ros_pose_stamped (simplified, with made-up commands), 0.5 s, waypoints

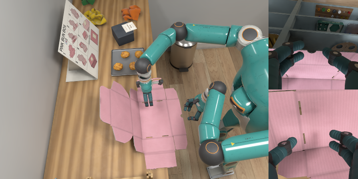R 546 -138 75, -9 14 -99, 10 99 13, 60, tips 0 -39 146, 12 37 146, -12 38 147. L 353 -39 27, 42 -2 -91, 6 100 0, 33, tips 0 26 146, 12 -24 146, -12 -25 146. Base. Camera 653 468 1115, -3 -54 -84, -99 15 -5
right_pose: {position: {x: 0.5456, y: -0.1381, z: 0.0748}, orientation: {x: -0.047, y: -0.995, z: -0.069, w: 0.046}}
right_gripper: {position: 0.0599}
right_thumb: {thumb_x: 0.0000, thumb_y: -0.0394, thumb_z: 0.1457}
right_index: {index_x: 0.0115, index_y: 0.0374, index_z: 0.1462}
right_middle: {middle_x: -0.0115, middle_y: 0.0378, middle_z: 0.1466}
left_pose: {position: {x: 0.3529, y: -0.0388, z: 0.0273}, orientation: {x: 0.030, y: 0.976, z: -0.005, w: 0.214}}
left_gripper: {position: 0.0334}
left_thumb: {thumb_x: 0.0000, thumb_y: 0.0258, thumb_z: 0.1456}
left_index: {index_x: 0.0115, index_y: -0.0244, index_z: 0.1464}
left_middle: {middle_x: -0.0115, middle_y: -0.0249, middle_z: 0.1462}
base: {forward: 0.0000, left: 0.0000, turn_left: 0.000}

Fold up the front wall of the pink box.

right_pose: {position: {x: 0.5469, y: -0.1082, z: 0.0232}, orientation: {x: -0.035, y: -0.997, z: 0.004, w: 0.064}}
right_gripper: {position: 0.0600}
right_thumb: {thumb_x: 0.0000, thumb_y: -0.0386, thumb_z: 0.1449}
right_index: {index_x: 0.0115, index_y: 0.0377, index_z: 0.1462}
right_middle: {middle_x: -0.0115, middle_y: 0.0376, middle_z: 0.1466}
left_pose: {position: {x: 0.3530, y: -0.0392, z: 0.0270}, orientation: {x: 0.030, y: 0.976, z: -0.006, w: 0.214}}
left_gripper: {position: 0.0341}
left_thumb: {thumb_x: 0.0000, thumb_y: 0.0261, thumb_z: 0.1456}
left_index: {index_x: 0.0115, index_y: -0.0248, index_z: 0.1465}
left_middle: {middle_x: -0.0115, middle_y: -0.0252, middle_z: 0.1462}
